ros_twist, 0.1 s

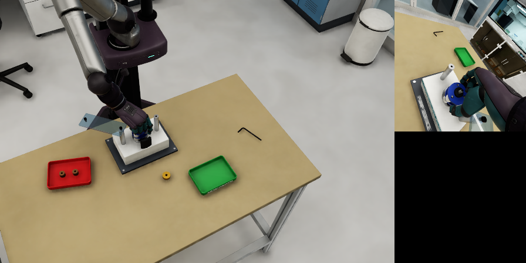R 512 -96 120, -5 6 -100, 76 65 0, 43, tips 15 7 124, 15 87 125, 6 43 74, -10 40 66, -22 39 59. Base. Camera 1347 -325 1255, -52 29 -80, 43 90 5

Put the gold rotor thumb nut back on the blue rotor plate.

twist: {linear: {x: -0.001, y: 0.001, z: 0.041}, angular: {x: 0.00, y: 0.00, z: 0.00}}
gripper: {position: 0.043}
thumb: {thumb_x: 0.000, thumb_y: 0.000, thumb_z: 0.000}
index: {index_x: 0.000, index_y: 0.000, index_z: 0.000}
middle: {middle_x: 0.000, middle_y: 0.000, middle_z: 0.000}
ring: {ring_x: 0.000, ring_y: 0.000, ring_z: 0.000}
little: {little_x: 0.000, little_y: 0.000, little_z: 0.000}
cmd_vel: {linear: {x: 0.000, y: 0.000}, angular: {z: 0.00}}
